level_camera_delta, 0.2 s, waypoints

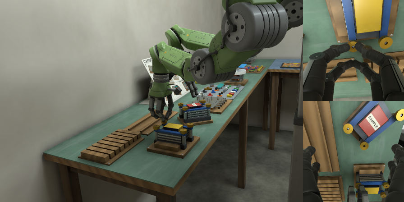R 99 314 1165, 0 100 0, 86 0 -50, 126, tips 18 -80 143, 18 80 143, -18 80 143, -18 -80 143. L 11 365 1013, -7 100 6, -63 0 -77, 8, tips 22 10 145, 18 -15 146, -18 -5 145, -18 4 145. Base. Camera 464, -2 28 96, 100 7 0

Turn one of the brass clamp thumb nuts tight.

R500500500500500500500t500500500i500500500m500499500r500500501 L501506502500513501492t497474485i500537477m500534476r500465475 B500500500
